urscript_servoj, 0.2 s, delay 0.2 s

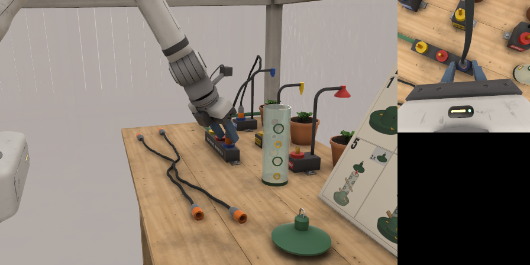R joints -2 37 115 107 12 -126, 655 67 63, 51 22 -83, 39 -92 1, 40. Torso joints 487. Camera 290 -805 344, 30 91 -28, 95 -32 -2
servoj([-0.0390, 0.6425, 1.9990, 1.8753, 0.2057, -2.1924])
rq_move(162)
set_torso([0.487])

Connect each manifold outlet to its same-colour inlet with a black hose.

servoj([-0.0288, 0.5821, 2.0702, 1.8901, 0.2216, -2.1965])
